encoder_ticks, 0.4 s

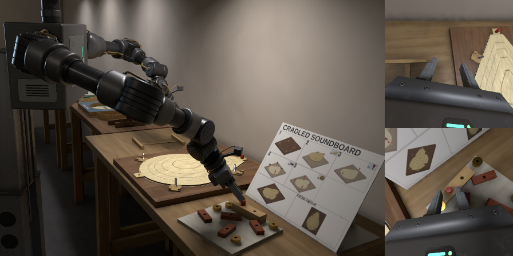R joints 75 35 -105 81 -33 -34 -56, 688 -274 77, 62 1 -79, 1 -100 0, 32. L joints 82 64 -106 119 -46 -45 -42, 531 401 154, 60 8 -80, 13 -99 0, 56. Torso joints 919. Base. Camera 449 -1391 593, 7 96 -26, 100 -6 4
2900,2444,848,2974,1671,1666,1410,32,2982,2779,841,3401,1524,1540,1566,56,919,0,0,2048

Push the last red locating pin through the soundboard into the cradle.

2880,2417,843,2906,1706,1693,1380,32,2982,2780,841,3402,1524,1539,1566,56,919,0,0,2048
